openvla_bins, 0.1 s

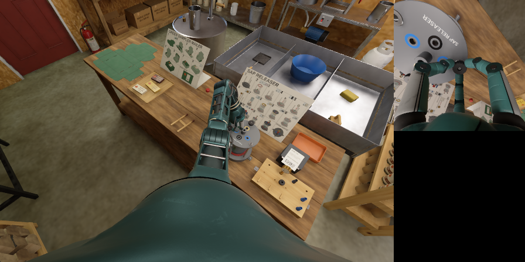R 170 -18 841, 0 54 84, -85 -44 28, 25, tips 0 -20 151, 18 10 151, -18 11 152. Base. Head 1 57. Camera 900, 0 -54 -84

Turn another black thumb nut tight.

128 128 128 129 117 112 48 128 128 128 129 129 128 127 129 128 128 128 128 128 128
